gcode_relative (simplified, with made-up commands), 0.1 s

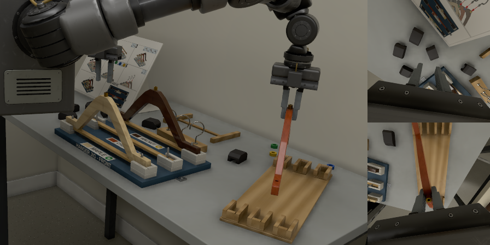R 635 -301 1042, 0 0 -100, 74 -68 0, 16. L 402 431 962, 0 0 -100, 74 -67 0, 32. Base. Camera -139 -1176 1359, 46 84 -30, 89 -45 9

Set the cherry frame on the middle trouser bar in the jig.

T1 G91 G1 X-16.6 Y7.9 Z8.4 A0.0 B-0.1 C4.0 S0.0
